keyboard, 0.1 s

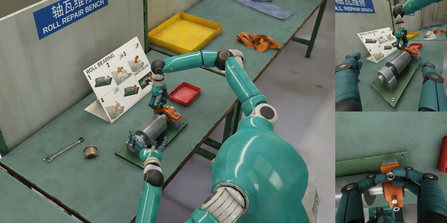R -26 1161 1413, 0 100 0, 63 0 77, 8, tips 0 -16 129, 12 11 131, -12 9 131. L -62 1063 1089, -12 7 99, 97 23 10, 126, tips 0 75 145, 12 -74 147, -12 -74 147. Base. Camera 1258, 1 65 76, 100 -2 0

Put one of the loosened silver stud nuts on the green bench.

R> q11 x8 thumb 0 1 0
